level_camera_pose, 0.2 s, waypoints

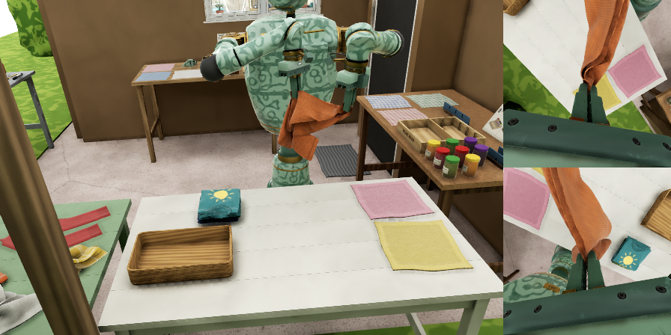R 135 432 1308, 8 99 -7, -73 1 -68, 5. L 282 431 1155, -8 99 7, 72 0 70, 3. Base. Camera 1736, -2 48 88, 100 5 0
R534608577508599493427501432005 L571608539492599507572500570003 B500500500

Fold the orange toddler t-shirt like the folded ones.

R533608578508599493427501432006 L571608539492599507572500569000
